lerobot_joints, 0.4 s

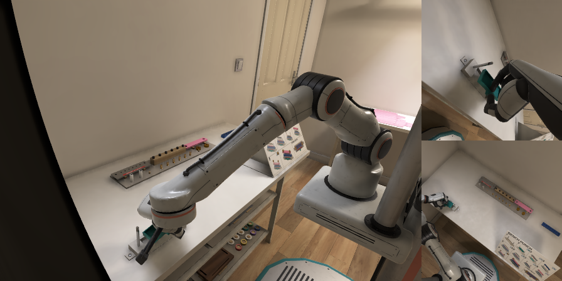R joints -71 54 68 -74 93 51, 417 530 857, 1 -51 -86, 100 0 0, 2, tips 24 48 155, 27 78 157, 9 64 89, -14 61 80, -31 60 72. Torso joints 518. Base. Camera -16 913 1406, 57 -71 -41, -76 -64 7
{"j1.pos": -70.9, "j2.pos": 54.5, "j3.pos": 68.2, "j4.pos": -74.0, "j5.pos": 92.7, "j6.pos": 51.4, "grip.pos": 2, "thumb_x.pos": 24.5, "thumb_y.pos": 47.7, "thumb_z.pos": 154.8, "index_x.pos": 26.9, "index_y.pos": 78.0, "index_z.pos": 156.9, "middle_x.pos": 9.3, "middle_y.pos": 64.3, "middle_z.pos": 88.8, "ring_x.pos": -14.0, "ring_y.pos": 61.4, "ring_z.pos": 79.6, "little_x.pos": -31.3, "little_y.pos": 59.7, "little_z.pos": 72.3, "t1.pos": 518.5, "forward.pos": 0.0, "left.pos": 0.0, "turn_left.pos": 0.0}

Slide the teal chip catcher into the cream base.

{"j1.pos": -70.8, "j2.pos": 55.5, "j3.pos": 68.7, "j4.pos": -73.4, "j5.pos": 90.9, "j6.pos": 53.5, "grip.pos": 0, "thumb_x.pos": 25.5, "thumb_y.pos": 52.7, "thumb_z.pos": 152.8, "index_x.pos": 26.9, "index_y.pos": 73.0, "index_z.pos": 153.9, "middle_x.pos": 9.3, "middle_y.pos": 64.4, "middle_z.pos": 88.8, "ring_x.pos": -14.2, "ring_y.pos": 61.7, "ring_z.pos": 79.0, "little_x.pos": -30.8, "little_y.pos": 59.7, "little_z.pos": 72.5, "t1.pos": 518.5, "forward.pos": 0.0, "left.pos": 0.0, "turn_left.pos": 0.0}
